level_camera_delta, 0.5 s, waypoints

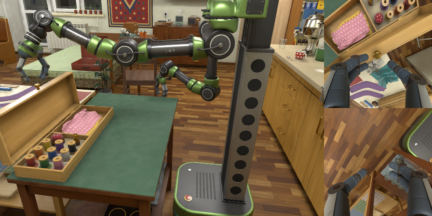R 2 662 1685, 0 100 0, 56 1 -83, 50, tips 0 -34 146, 12 32 147, -12 33 147. L -531 317 985, -7 100 1, -68 -4 -73, 43, tips 0 31 146, 12 -30 147, -12 -29 147. Base. Camera 1371, 1 42 91, 100 -1 0

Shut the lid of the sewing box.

R500500500500500500501t500500500i500500500m500500500 L502530499500500500493t500497500i500504500m500504499 B500500500
